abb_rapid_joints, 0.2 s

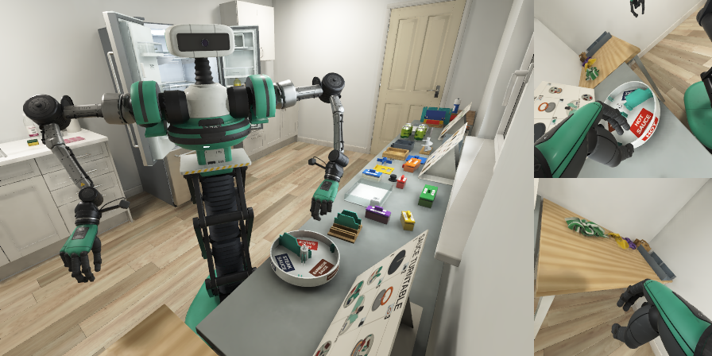R joints 40 99 -87 125 -8 -34 105, 350 -405 136, 18 -2 -98, 97 -17 18, 29, tips 15 25 124, 23 69 125, 7 69 126, -10 40 66, -22 39 60. L joints 25 100 -67 118 128 -22 -74, 295 343 133, 2 0 -100, -58 82 -1, 22, tips 15 -28 125, 24 -65 126, 6 -65 126, -10 -40 66, -22 -39 59. Torso joints 399. Base. Camera 1007 -52 674, -87 24 -43, 28 96 -4
T_ROB_R: MoveAbsJ [40.0,98.8,-86.9,124.9,-8.0,-33.6,104.9], vmax, fine, tool0;
T_ROB_R: g_MoveTo 29.4;
T_ROB_R: Set_thumb [15.1,24.7,124.2];
T_ROB_R: Set_index [23.3,68.9,125.4];
T_ROB_R: Set_middle [6.5,69.3,125.5];
T_ROB_R: Set_ring [-9.7,40.0,65.7];
T_ROB_R: Set_little [-21.7,39.0,59.6];
T_ROB_L: MoveAbsJ [25.0,100.1,-67.5,118.0,127.7,-21.6,-73.6], vmax, fine, tool0;
T_ROB_L: g_MoveTo 21.8;
T_ROB_L: Set_thumb [15.1,-28.3,124.9];
T_ROB_L: Set_index [24.2,-65.2,125.9];
T_ROB_L: Set_middle [6.5,-65.0,125.5];
T_ROB_L: Set_ring [-9.5,-40.2,65.9];
T_ROB_L: Set_little [-21.7,-39.2,59.4];
Set_torso [399.1];
Set_base [0.0,0.0,0.0];

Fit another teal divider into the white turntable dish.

T_ROB_R: MoveAbsJ [40.0,98.9,-86.9,125.0,-8.0,-33.6,104.8], vmax, fine, tool0;
T_ROB_R: g_MoveTo 29.1;
T_ROB_R: Set_thumb [15.2,24.6,124.2];
T_ROB_R: Set_index [23.3,69.0,125.4];
T_ROB_R: Set_middle [6.5,68.9,125.5];
T_ROB_R: Set_ring [-9.8,39.9,65.7];
T_ROB_R: Set_little [-21.3,38.9,59.0];
T_ROB_L: MoveAbsJ [30.8,103.2,-75.8,112.5,144.0,-25.0,-91.2], vmax, fine, tool0;
T_ROB_L: g_MoveTo 21.7;
T_ROB_L: Set_thumb [15.2,-28.3,124.9];
T_ROB_L: Set_middle [6.4,-65.9,125.6];
T_ROB_L: Set_ring [-9.5,-40.2,66.1];
T_ROB_L: Set_little [-21.6,-39.2,59.5];
Set_base [0.1,0.0,0.0];
